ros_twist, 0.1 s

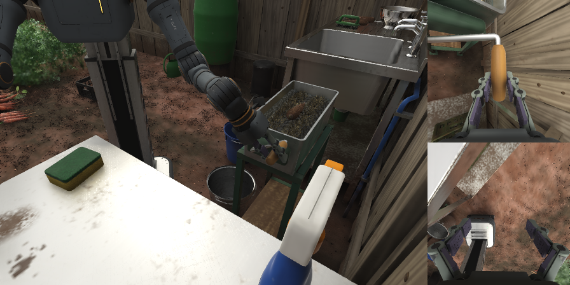R 619 -251 872, 0 0 -100, 0 -100 0, 106. L 572 514 851, 16 62 -77, 57 58 59, 29. Camera 1052 259 1280, -79 14 -60, 16 99 1

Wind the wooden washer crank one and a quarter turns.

right_twist: {linear: {x: 0.000, y: -0.001, z: 0.000}, angular: {x: 0.00, y: 0.00, z: 0.00}}
right_gripper: {position: 0.106}
left_twist: {linear: {x: 0.055, y: 0.045, z: -0.208}, angular: {x: -0.08, y: 0.05, z: 0.00}}
left_gripper: {position: 0.025}
